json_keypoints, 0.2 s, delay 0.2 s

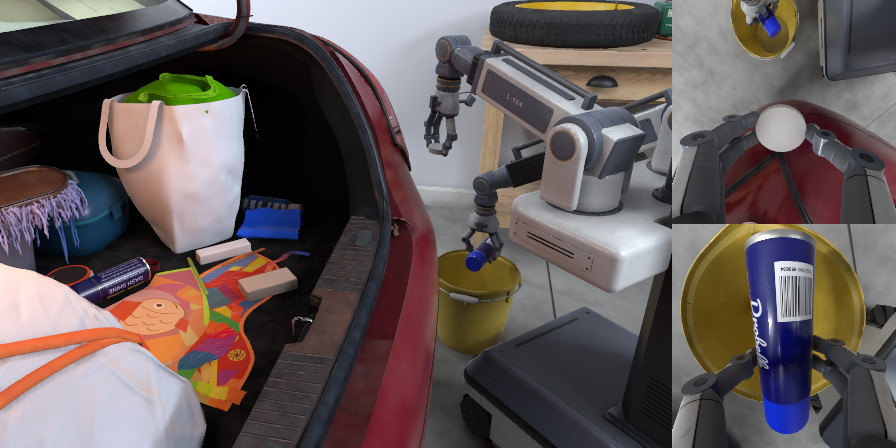R 537 -67 323, 0 -3 -100, -89 -46 1, 48, tips 0 -32 145, 12 33 146, -12 33 146. L 481 181 738, 6 4 -100, -97 22 -5, 47, tips 0 30 145, 12 -34 146, -12 -34 146. Camera -618 1126 1193, 78 -45 -43, -51 -86 -2
{"right": {"points": [537.0, -63.7, 443.3, 567.6, -51.5, 323.0, 506.9, -82.7, 323.7], "thumb": [0.0, -32.2, 145.1], "index": [11.5, 33.3, 146.5], "middle": [-11.5, 32.9, 146.5]}, "left": {"points": [472.9, 176.2, 857.9, 448.0, 188.5, 736.5, 513.2, 174.0, 740.1], "thumb": [0.0, 30.1, 144.9], "index": [11.5, -34.0, 146.4], "middle": [-11.5, -33.6, 146.5]}}

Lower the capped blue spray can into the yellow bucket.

{"right": {"points": [536.7, -63.3, 444.4, 560.8, -54.7, 324.1, 513.4, -79.1, 324.7], "thumb": [0.0, -2.7, 134.3], "index": [11.5, 8.8, 139.9], "middle": [-11.5, 8.7, 139.6]}, "left": {"points": [481.8, 133.4, 807.7, 457.6, 143.9, 687.8, 506.8, 127.2, 687.7], "thumb": [0.0, 14.8, 140.7], "index": [11.5, -20.0, 144.0], "middle": [-11.5, -21.6, 144.4]}}
